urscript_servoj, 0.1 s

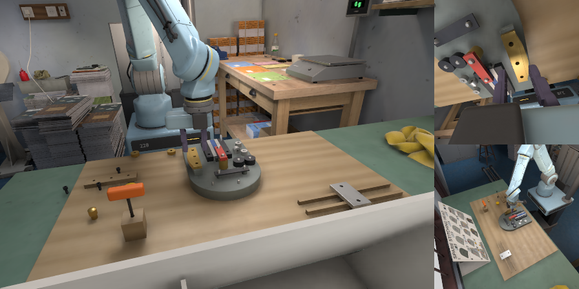R joints 5 31 26 115 -33 45 32, 494 120 87, 1 0 -100, -14 -99 0, 34. Torso joints 506. Camera 1021 46 349, -88 19 -44, 23 97 -4
servoj([0.0825, 0.5343, 0.4619, 2.0115, -0.5790, 0.7823, 0.5543])
rq_move(133)
set_torso([0.506])

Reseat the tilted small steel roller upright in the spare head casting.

servoj([-0.0356, 0.5084, 0.3762, 1.9928, -0.4999, 0.7996, 0.8646])
